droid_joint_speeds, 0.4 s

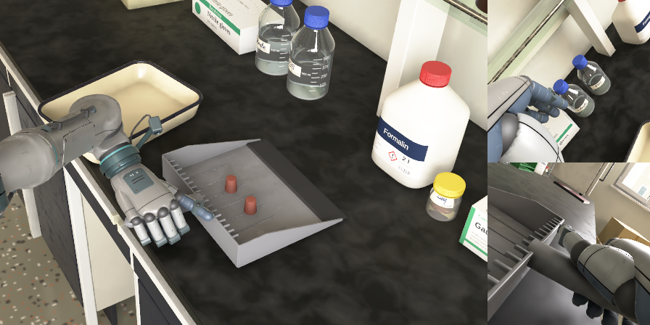R joints 104 -12 65 80 20 128 -84, 538 93 -3, 34 -14 -93, 60 -73 33, 0, tips 64 96 79, 21 42 82, 5 40 80, -11 37 78, -27 37 72. L joints 147 84 89 99 -37 -150 91, 390 466 346, 0 0 -100, -92 -39 0, 93, tips 15 10 122, 21 -103 119, 4 -105 123, -13 -106 119, -28 -102 98. Torso joints 659. Camera 694 -656 795, -6 77 -64, 99 12 5

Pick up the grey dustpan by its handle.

[0.13, 0.03, 0.05, 0.07, 0.03, 0.05, 0.00, 1.00, 0.000, 0.000, 0.000, 0.000, -0.001, -0.002, 0.000, -0.003, -0.014, 0.000, -0.002, -0.013, 0.000, -0.002, -0.006, 0.01, 0.00, 0.00, 0.01, 0.02, -0.02, 0.02, 0.00, 0.000, 0.000, 0.000, 0.000, 0.000, 0.000, 0.000, 0.000, 0.000, 0.000, 0.000, 0.000, 0.000, 0.000, 0.000, 0.000]
